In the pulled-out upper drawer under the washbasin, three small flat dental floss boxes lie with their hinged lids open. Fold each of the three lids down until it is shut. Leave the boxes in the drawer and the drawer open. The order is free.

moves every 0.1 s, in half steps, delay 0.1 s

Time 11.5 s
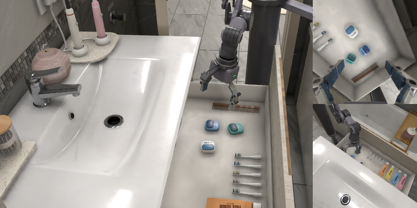C540 R531689475484599503436487576106

hold
hold
hold
hold
hold
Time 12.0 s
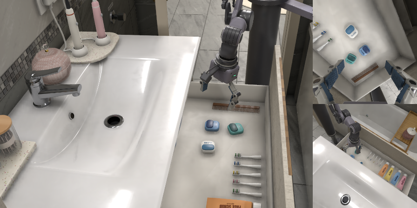C540 R531689475484599503436487576106

hold
hold
hold
hold
hold
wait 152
done
